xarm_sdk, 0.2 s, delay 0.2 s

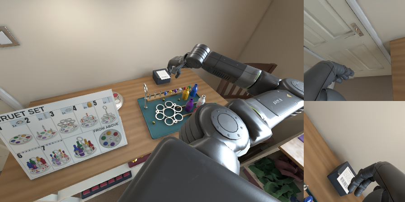R 274 -608 225, 7 -30 -95, 93 -32 17, 26, tips 15 26 124, 24 68 125, 6 67 125, -10 40 66, -22 39 59. L 565 209 460, 0 0 -100, -100 0 0, 96, tips 15 12 123, 21 -106 124, 4 -106 125, -13 -107 122, -28 -104 102. Base. Head -54 46. Camera 50 -67 606, 39 -56 -73, -81 -59 2
right.set_servo_cartesian([274.1, -608.3, 224.7, 169.7, 15.0, 68.5])
right.set_gripper_position(231)
right.move_thumb(15.2, 26.3, 124.4)
right.move_index(23.7, 67.8, 125.4)
right.move_middle(6.0, 66.8, 125.4)
right.move_ring(-10.0, 40.2, 65.6)
right.move_little(-21.6, 39.2, 59.1)
left.set_servo_cartesian([564.9, 209.4, 459.8, 179.9, 0.0, -90.0])
left.set_gripper_position(850)
left.move_thumb(15.1, 12.0, 123.1)
left.move_index(21.1, -105.6, 124.2)
left.move_middle(4.0, -106.2, 125.3)
left.move_ring(-12.5, -106.9, 121.5)
left.move_little(-28.1, -104.4, 102.2)
base.move(0.0, 0.0, 0.0)
head.move(-54.1, 46.2)

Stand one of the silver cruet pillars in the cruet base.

right.set_servo_cartesian([285.8, -557.7, 216.0, 179.9, 0.1, 61.9])
right.set_gripper_position(230)
right.move_index(23.9, 67.4, 124.7)
right.move_middle(6.0, 67.0, 125.5)
right.move_ring(-10.1, 40.3, 65.5)
right.move_little(-21.3, 39.2, 59.0)
left.set_servo_cartesian([565.6, 209.6, 458.7, 179.8, 0.0, -90.0])
base.move(0.0, 0.1, 0.0)
